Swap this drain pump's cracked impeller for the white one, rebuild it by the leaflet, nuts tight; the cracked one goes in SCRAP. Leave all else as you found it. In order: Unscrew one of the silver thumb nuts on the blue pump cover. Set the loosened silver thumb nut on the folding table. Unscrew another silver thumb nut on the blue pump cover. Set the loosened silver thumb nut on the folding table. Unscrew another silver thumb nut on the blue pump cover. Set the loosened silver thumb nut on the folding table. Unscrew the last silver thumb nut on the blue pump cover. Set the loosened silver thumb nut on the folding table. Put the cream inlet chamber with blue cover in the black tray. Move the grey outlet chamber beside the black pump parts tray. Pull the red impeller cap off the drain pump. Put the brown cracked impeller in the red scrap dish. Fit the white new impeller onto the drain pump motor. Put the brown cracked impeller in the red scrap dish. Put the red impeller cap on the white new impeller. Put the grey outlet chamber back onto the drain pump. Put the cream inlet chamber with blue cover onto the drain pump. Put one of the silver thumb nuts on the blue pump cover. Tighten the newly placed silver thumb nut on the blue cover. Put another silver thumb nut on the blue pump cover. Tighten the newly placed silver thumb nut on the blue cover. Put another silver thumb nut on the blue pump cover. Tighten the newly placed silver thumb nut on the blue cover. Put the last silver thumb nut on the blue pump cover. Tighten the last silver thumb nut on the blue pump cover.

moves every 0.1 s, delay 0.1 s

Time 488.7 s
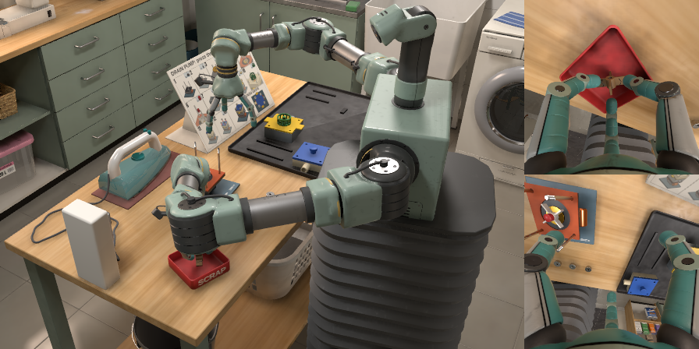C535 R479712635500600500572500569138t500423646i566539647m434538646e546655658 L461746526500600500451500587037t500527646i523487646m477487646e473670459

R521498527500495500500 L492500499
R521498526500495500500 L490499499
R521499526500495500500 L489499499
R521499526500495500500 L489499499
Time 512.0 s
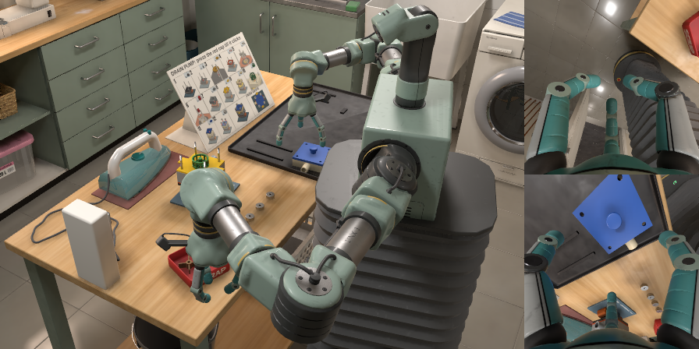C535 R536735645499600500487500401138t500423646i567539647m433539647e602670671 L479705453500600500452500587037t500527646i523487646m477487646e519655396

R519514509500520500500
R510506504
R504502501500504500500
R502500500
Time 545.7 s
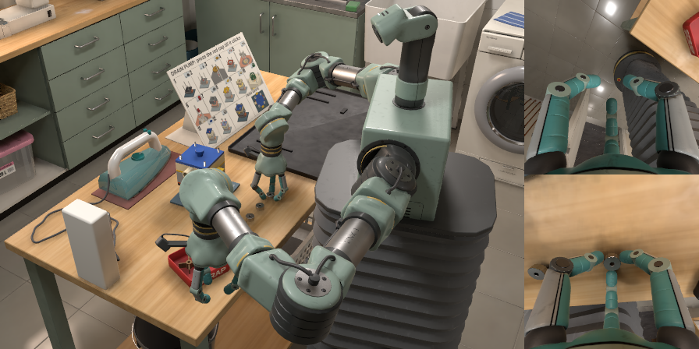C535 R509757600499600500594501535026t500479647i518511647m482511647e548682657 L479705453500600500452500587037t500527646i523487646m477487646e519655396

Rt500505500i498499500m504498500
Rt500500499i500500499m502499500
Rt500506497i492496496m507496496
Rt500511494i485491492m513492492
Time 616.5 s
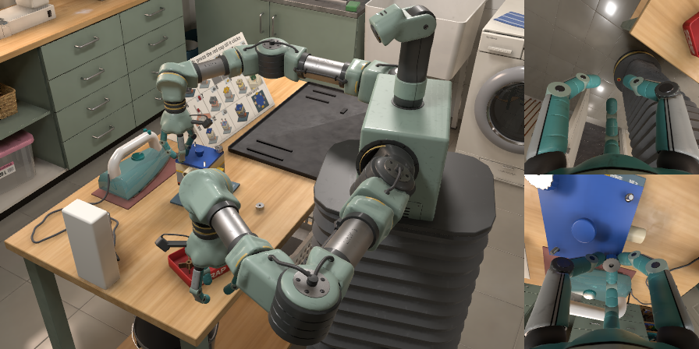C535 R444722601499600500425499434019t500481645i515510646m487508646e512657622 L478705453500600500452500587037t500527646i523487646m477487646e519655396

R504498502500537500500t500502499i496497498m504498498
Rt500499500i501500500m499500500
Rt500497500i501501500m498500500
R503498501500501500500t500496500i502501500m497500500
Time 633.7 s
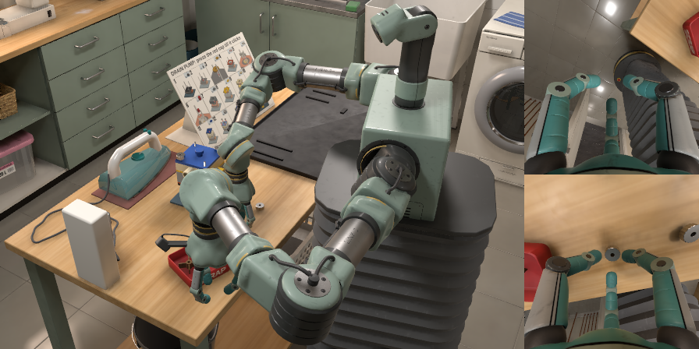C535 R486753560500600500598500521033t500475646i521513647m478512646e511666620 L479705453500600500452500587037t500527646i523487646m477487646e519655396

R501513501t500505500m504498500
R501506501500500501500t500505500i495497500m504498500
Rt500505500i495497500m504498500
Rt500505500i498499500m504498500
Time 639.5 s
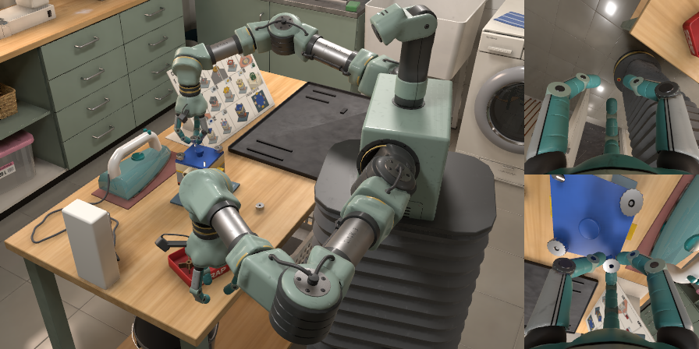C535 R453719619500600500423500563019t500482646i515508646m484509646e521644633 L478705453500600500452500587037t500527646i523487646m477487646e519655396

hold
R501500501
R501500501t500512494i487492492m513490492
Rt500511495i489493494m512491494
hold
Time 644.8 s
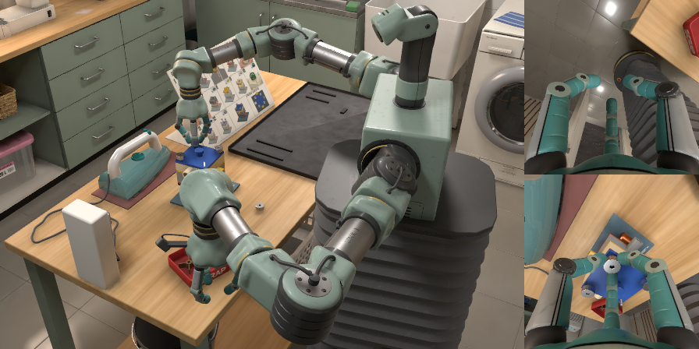C535 R453722620500600499589500454019t500483646i515509646m484510646e521648634 L479705453500600500452500587037t500527646i523487646m477487646e519655396

R503500502501580500500
R503500502500580500500t499512494i486491493m515487490
R503500501500580500500
R503500501500580500500e499503499
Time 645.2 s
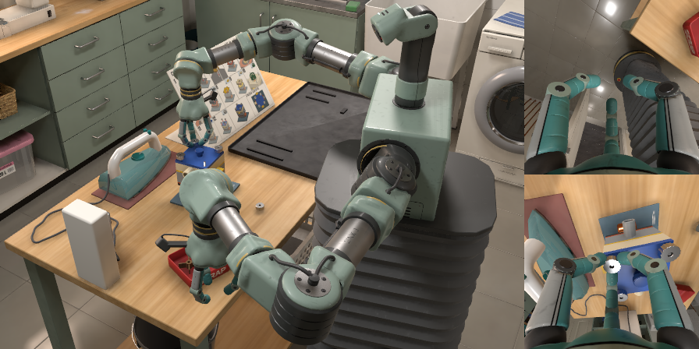C535 R453722619500600500525500403019t500483646i515509646m484510646e521649635 L479705453500600500452500587037t500527646i523487646m477487646e519655396

R502499501500579500500
R502499500500579500500
R502499500500579500500
R502500500500577500500
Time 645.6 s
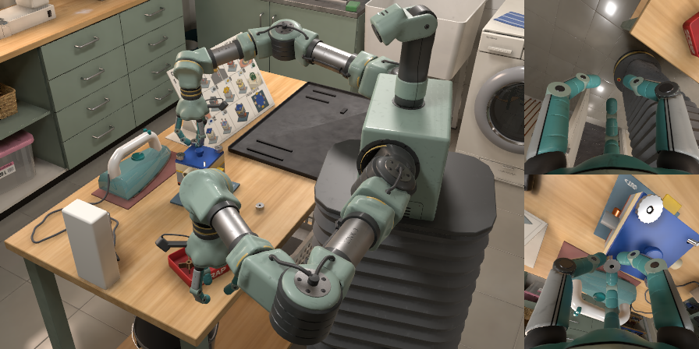C535 R453722619500600500445500416019t500483646i515509646m484510646e521649635 L479705453500600500452500587037t500527646i523487646m477487646e519655396

R502500500500568500500
R501500500500554500500t499510496i489494495m511490494
R501500500500535500500t500503498i496498498m504497498
Rt500499500i501500500m499500500
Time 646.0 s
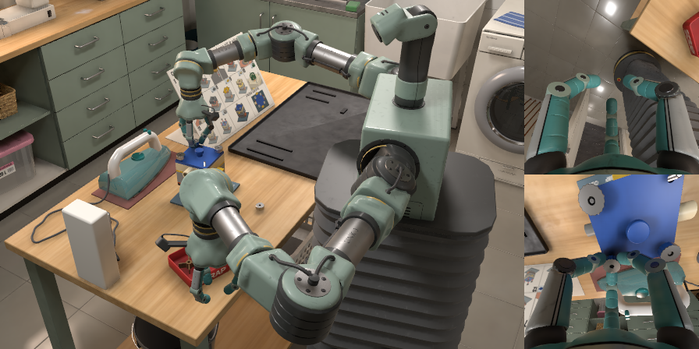C535 R453722619500600500404500471020t500483646i515508647m484510646e521650636 L479705453500600500452500587037t500527646i523487646m477487646e519655396

Rt500498500i502501500m498501500
R502500501500501500500t500497500i503502500m497501500
R501499501500489501500t500497500i503502500m497502500
R500498502500475501500
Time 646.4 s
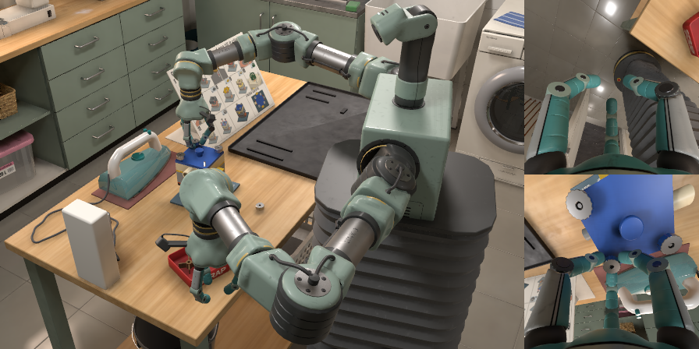C535 R453722619500600500402500481026t500479646i518510647m481511646e521651635 L479705453500600500452500587037t500527646i523487646m477487646e519655396

R500498502500455501500t500498500i503502500m499501500
R501498502500438500500t500498500m499500500
R502499501500427500500
R502499500500421500500
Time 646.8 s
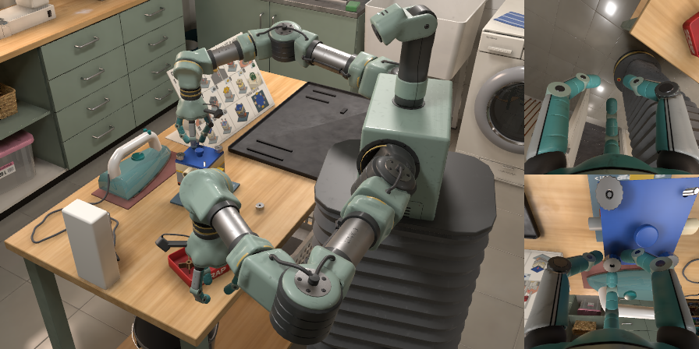C535 R453722620500600500421500439031t500477646i521512647m480512646e521650635 L479705453500600500452500587037t500527646i523487646m477487646e519655396

R502499500500419500500
R502499500500418500500
R501498501500418500500
R501498501500418501500
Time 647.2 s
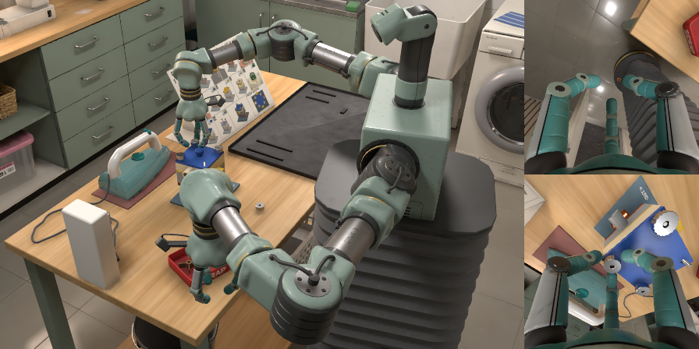C535 R453722619500600500494500400032t500476646i521512647m479512646e521649635 L479705453500600500452500587037t500527646i523487646m477487646e519655396

R502498501500419501500
R502499501500419501500
R502499501500419500500
R502499501500418500500
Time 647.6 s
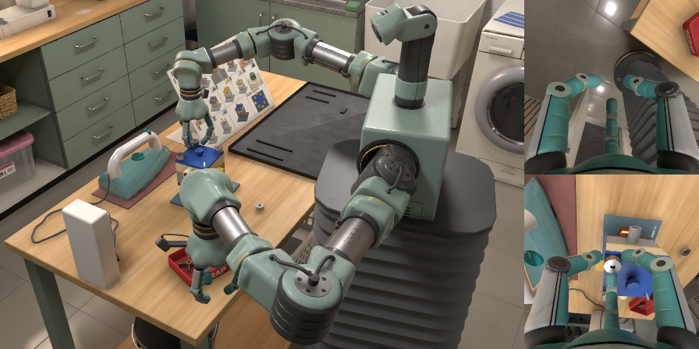C535 R453722620500600499572500430032t500476646i521512647m479512646e521649635 L479705453500600500452500587037t500527646i523487646m477487646e519655396

R502499500500418501500
R502499500500418501500
R502499500500418501500
R502499501500418501500
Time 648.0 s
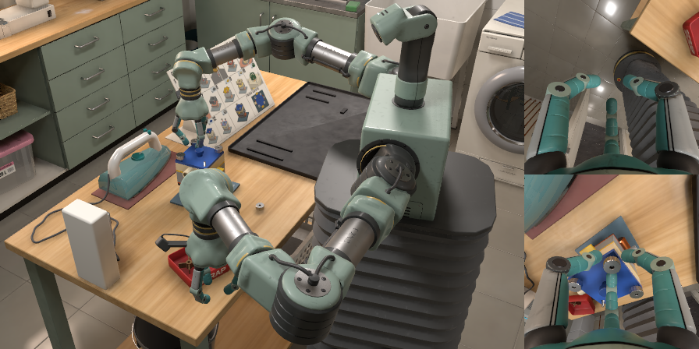C535 R453722619500600499600500509032t500476646i521512647m479512646e521648634 L479705453500600500452500587037t500527646i523487646m477487646e519655396

R502498501500418500500
R502498501501418500500
R501498501501418501500
R502499500500418501500
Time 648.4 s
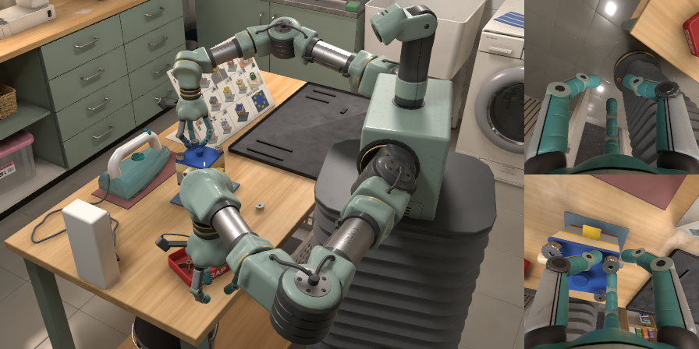C535 R453722620500600500557500582032t500476646i521512647m479512646e521647634 L479705453500600500452500587037t500527646i523487646m477487646e519655396

R502499500500418500500
R502499501500418500500
R501499501500418500500
R501499501500420500500t500503500i496498500m503498500
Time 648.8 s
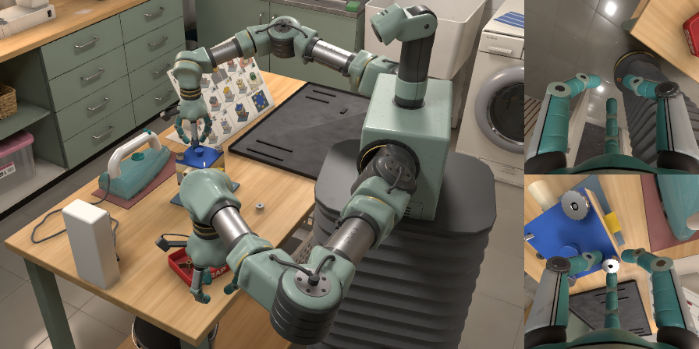C535 R453722620500600500475500597032t500476646i521512647m479512646e521647634 L479705453500600500452500587037t500527646i523487646m477487646e519655396

R501499500500430500500t500504500
R502499500500443500500i495498500m503498501
R502499500500463500500t500498500i495498500m503498500
Rt500498500i496498500m504498500
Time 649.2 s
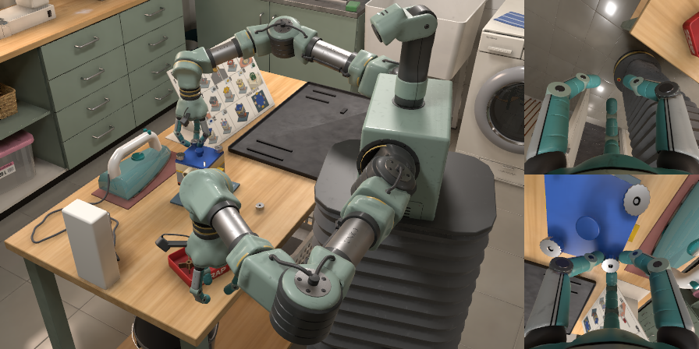C535 R453722619500600500417500556025t500479646i517510647m482510647e521646633 L479705453500600500452500587037t500527646i523487646m477487646e519655396

R502499501i498499500m505497500
Ri500500499
Rt500504499i493496497m505497497
Rt500509496i487492493m511494493
Rt500513495i482489490m515491490
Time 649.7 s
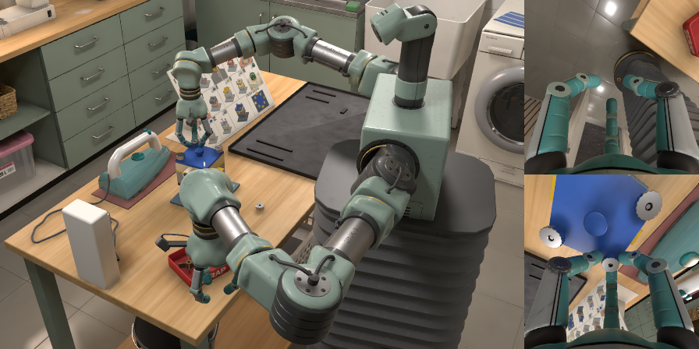C535 R453722620500600500411500546023t500477646i516510647m485509647e521646633 L479705453500600500452500587037t500527646i523487646m477487646e519655396

hold
R503498500500503501500t500507497i487493493m510494494
R503498500500513501500i488493494
R502498501500526500500t500508497i487492493m511493494
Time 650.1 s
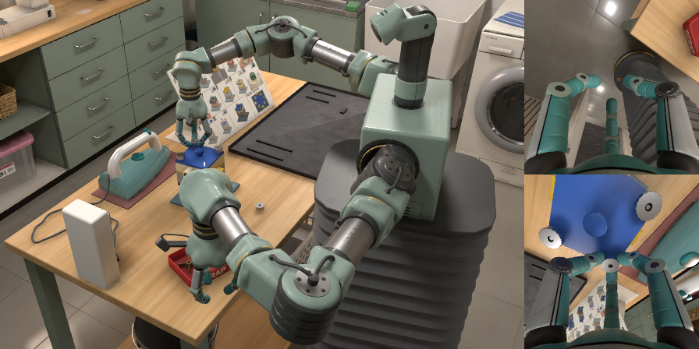C535 R453722620500600500412500547020t500480646i515509646m486509646e521646633 L479705453500600500452500587037t500527646i523487646m477487646e520655396

R502498501500546500500t500509496i485491492m513491492
R502498501499562500500t500510496i483490491m515491492
R502498500500573500500t500508496i486492492m512492493
R502498500500579500500t500507497i488493494m511494494
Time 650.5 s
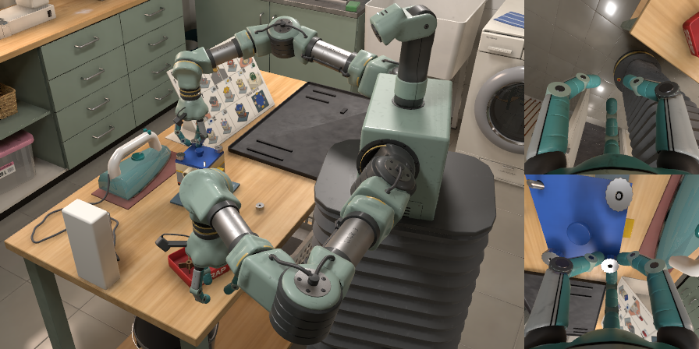C535 R453722620500600500443500582020t500480646i514509646m486508646e521647634 L479705453500600500452500587037t500527646i523487646m477487646e520655396

R502498500500581500500t500508496i486493492m512493493
R502498500500582500500t500510496i485492491m514492492
R501498500500582500500t500511496i484491491m515491492e498500496
R501498500500582500500
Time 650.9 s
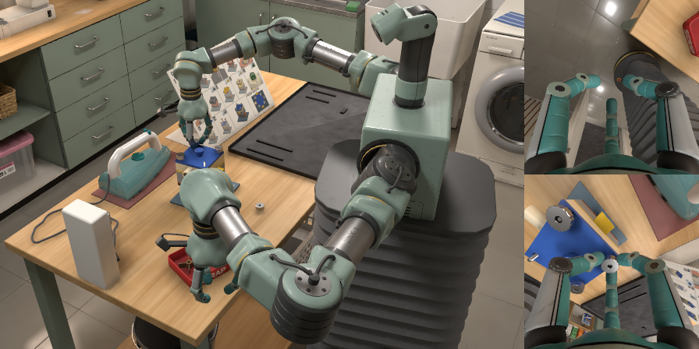C535 R453722620500600500523500597020t500480645i513509646m485508646e521647634 L479705453500600500452500587037t500527646i523487646m477487646e520655396

R501498500500582501500
R500498500500582501500
R500498500500582501500m516491490
R500498501500582500500
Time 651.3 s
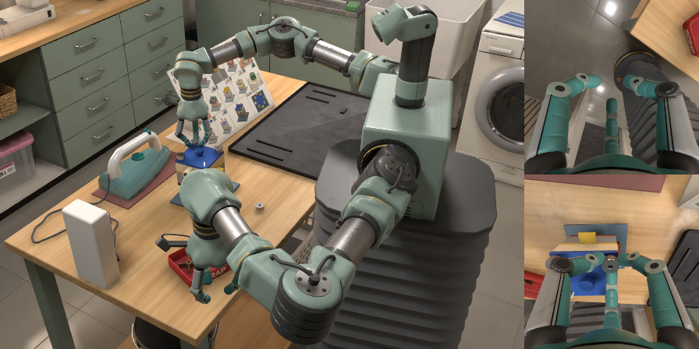C535 R453722620500600500589500545019t500481646i513510646m485509646e521647634 L479705453500600500452500587037t500527646i523487646m477487646e519655396

R500498501500582500500
R500498501500582500500
R500498501500582500500
R500498502500582501500
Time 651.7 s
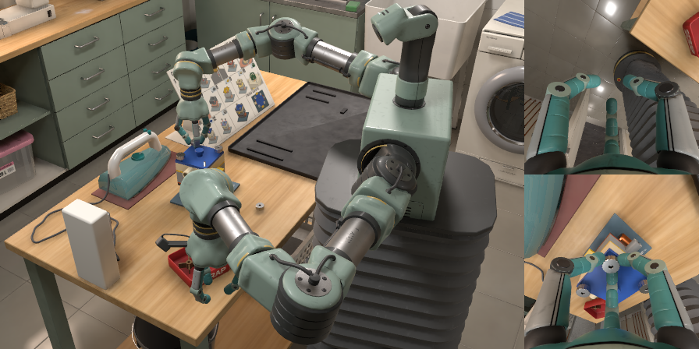C535 R453722619500600500592500461019t500481645i514510646m485509646e521648634 L479705453500600500452500587037t500527646i523487646m477487646e519655396

R500498502500582501500
R500498502500582500500
R500498503500582500500
R500498503500582500500
